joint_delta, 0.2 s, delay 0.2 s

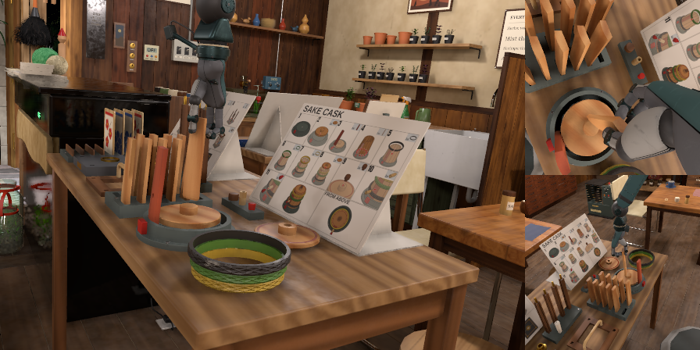R joints -29 54 97 29 -14, 465 236 215, -43 -41 -80, 59 55 -59, 6, tips 19 56 117, 23 76 100, 4 78 105. Torso joints 890. Base. Camera 360 -691 323, 26 94 -20, 96 -25 9

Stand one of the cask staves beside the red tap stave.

R547462640405412494t501506497i500499500m500499500
